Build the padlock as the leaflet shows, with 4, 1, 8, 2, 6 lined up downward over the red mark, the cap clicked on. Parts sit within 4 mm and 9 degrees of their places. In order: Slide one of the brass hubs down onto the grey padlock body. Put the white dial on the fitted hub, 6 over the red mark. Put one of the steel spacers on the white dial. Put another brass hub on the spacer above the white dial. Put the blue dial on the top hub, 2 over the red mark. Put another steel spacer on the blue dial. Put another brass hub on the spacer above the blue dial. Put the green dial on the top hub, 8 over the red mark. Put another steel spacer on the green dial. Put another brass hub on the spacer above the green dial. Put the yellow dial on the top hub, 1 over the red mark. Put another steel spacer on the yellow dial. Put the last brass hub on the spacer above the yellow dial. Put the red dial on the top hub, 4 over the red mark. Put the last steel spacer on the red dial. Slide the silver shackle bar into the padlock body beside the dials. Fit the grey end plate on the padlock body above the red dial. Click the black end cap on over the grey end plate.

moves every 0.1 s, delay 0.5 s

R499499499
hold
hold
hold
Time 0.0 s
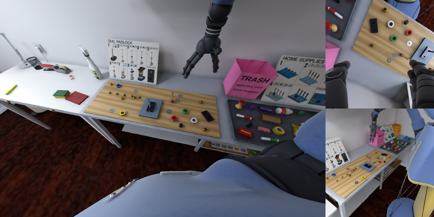C553 R556593380500600500402500479152t500408677i515590678m485590678e640470320

R499498498
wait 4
Rt500501500i500499500m500499500
R500499499t500509500i500491500m500491500
R500500499t500512500i500488500m500488500
Rt500511499i500489499m500489499
Rt500508499i500490499m500490499
Rt500507500i500489500m500489500
Rt500506500i500488500m500488500
Rt500506500i500488500m500488500
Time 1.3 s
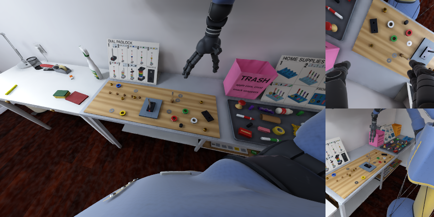C553 R556593380500600500402500479148t500414677i515584679m485584679e640470320

Rt500507500i500488500m500488500
R499498498t500508500i500488500m500488500
R498497497t500508500i500488500m500488500
Rt500509500i500488498m500488498
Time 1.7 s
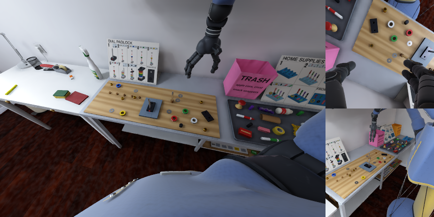C553 R556594380500600500402500479122t500425677i515570678m485570678e640470320

Rt500509500i500488492m500488492
R499499499t500510500i500488487m500488487
Rt500510500i500488485m500488485
Rt500510498i500489490m500489490
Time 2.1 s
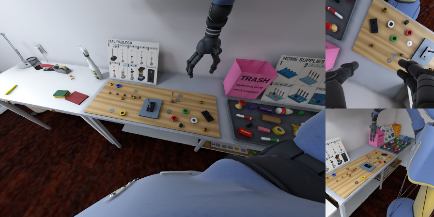C553 R556593380500600500402500479099t500434677i515555678m485555678e640470319

Rt500512490i500489495m500489495 B499506496
Rt500512485i500490498m500490498 B498515489
Rt500511485i500494499m500494499 B497525481
Rt500510491i500494500m500494500 B497534474
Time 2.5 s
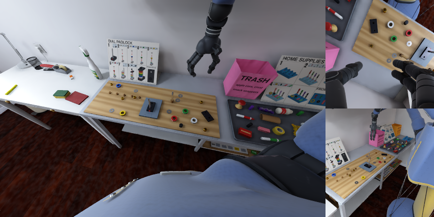C553 R556593380500600500402500479071t500445677i515539668m485539668e640470320

Rt500508496i500496500m500496500 B496543468
Rt500507499 B495551462
Rt500505500 B495558456
Rt500507500 B495564452
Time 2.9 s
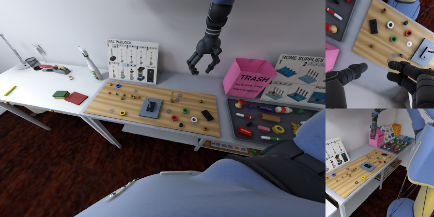C553 R555593379500600500402500479042t500461665i515526660m485526660e638470317

Rt500503499i500499499m500499499 B494568449
Rt500505498i500496498m500496498 B494570448
Rt500501500i500499500m500499500 B494571447
Rt500504499i500497499m500497499 B494571447
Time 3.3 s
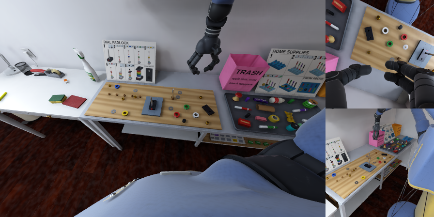C553 R555593380500600500402500479028t500471659i515521660m485521660e638470316

Rt500501501i500502501m500502501 B495568449
B495565452
B495559456
B495553461
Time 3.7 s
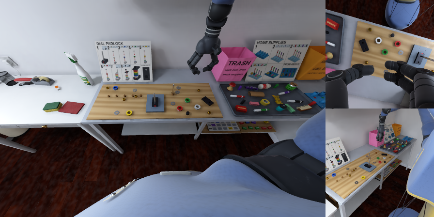C553 R555593380500600500402500479020t500476657i515519659m485519659e638470316

B495545466
B496536473
B497527480
B499517488
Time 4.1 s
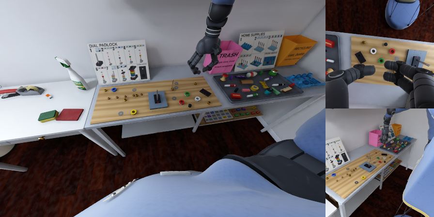C553 R556593380500600500402500479020t500478658i515520660m485520660e639470317

hold
hold
hold
hold
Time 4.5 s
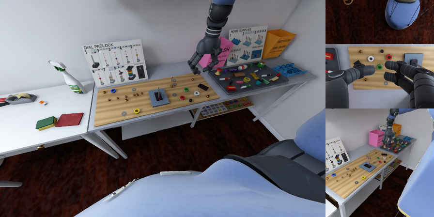C553 R556593380500600500402500479020t500478658i515521660m485521660e641471319

hold
hold
hold
hold
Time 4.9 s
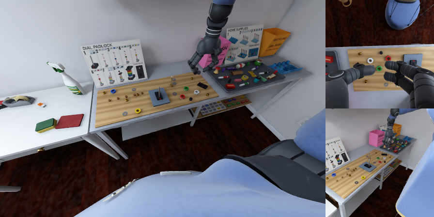C553 R556594380500600500402500479020t500478658i515521660m485521660e640470319

hold
R500498499
R501497499
R503496499501501501500
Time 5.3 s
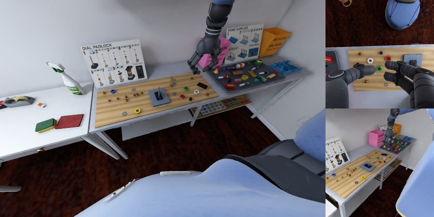C553 R556593380500600500402500479020t500478658i515521660m485521660e640470320

R506496499502501501500
R509495500502501502500
R511494501502501502500
R513493501502502502500
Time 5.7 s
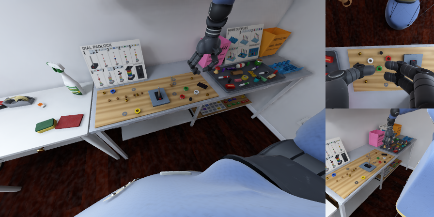C553 R556593380500600500402500479020t500478658i515521660m485521660e640470319

R515493500503502503500
R516493500503502503500
R517493500504502504500
R517494500504502504500
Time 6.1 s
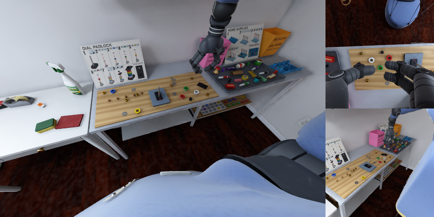C553 R559592380498600502402498481020t500478658i515521660m485521660e646472315

R518494499504502504500e527519478
R518495498504501504500e526520478
R516495498504501505500e528525478
R516497498504502505500e528529479
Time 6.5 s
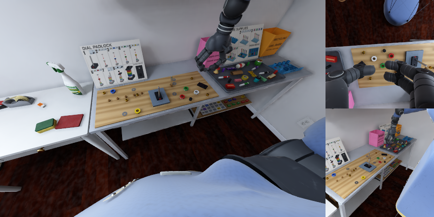C553 R566589381493600506402495483020t500478658i515521660m485521660e656478308

R515498499504502505500e528531479
R514499498504501505500e527534480
R511499498504501506500e526536481
R509500498504501506500
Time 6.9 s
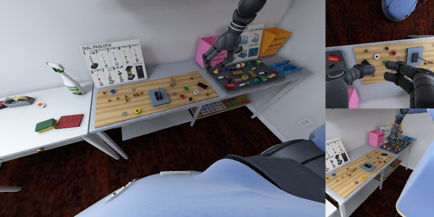C553 R573588381487598512402489485020t500478658i515521660m485521660e667486299

R508501498504500506500
R506503498504500505500
R503503499504500505500e518540487
R500503499504499505500
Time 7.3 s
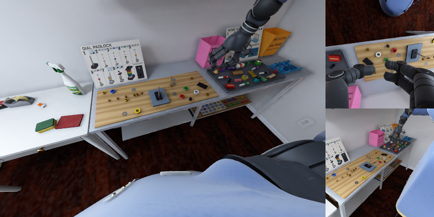C553 R579588381479596518403481486020t500478658i515521660m485521660e677499290

R499503499504499506500e514542490
R498503499504499506500
R496503500504499505500
R494503500503499504500
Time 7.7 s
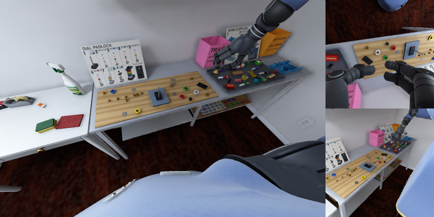C553 R582589381471593524405473485020t500478658i515521660m485521660e685515285

R493502500503498504500
R493502500503498504500e505538499
R493502500503498504500e504536499
R493500500502499503500e503530501
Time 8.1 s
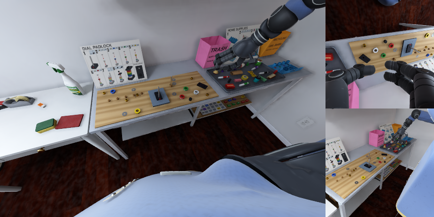C553 R582591382462588528408466482020t500478658i515521660m485521660e690531282

R492500500502499503500e502529502
R493501500502499502500e501529503
R494499500502499502500e499527504
R495499500
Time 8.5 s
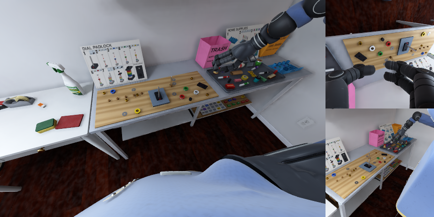C553 R579592382456585531410462478020t500478658i515521660m485521660e692542281

R496499500501500501500
hold
hold
hold
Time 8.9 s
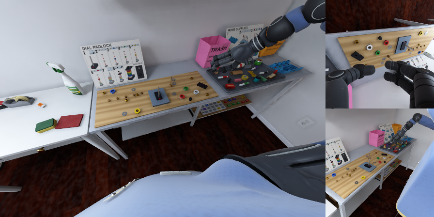C553 R577593382453582532412459475020t500478658i515521660m485521660e692549281

hold
hold
hold
R498498501
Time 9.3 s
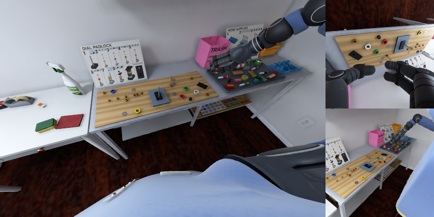C553 R576593382452581533413458475020t500478658i515521660m485521660e692552282

hold
hold
R500507501498500497500e499479499
R502516503497499494500e496449498
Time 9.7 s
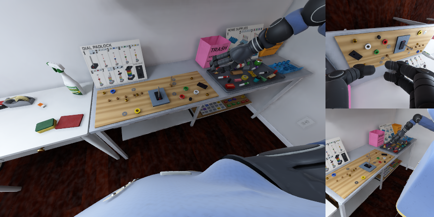C553 R576593382452581533413458475020t500478658i515521660m485521660e692552282

R503521504496499492500e490432502
R503520504495500492500e487444509
R504519504495500492500e485457515
R504520504495500492500e483461518
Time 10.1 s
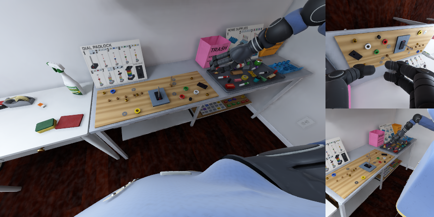C553 R576594383452582532412459475020t500478658i515521660m485521660e692546281

R504521504495500491500
R504522504494499489500
R504523505493499488500
R504526505492499488500
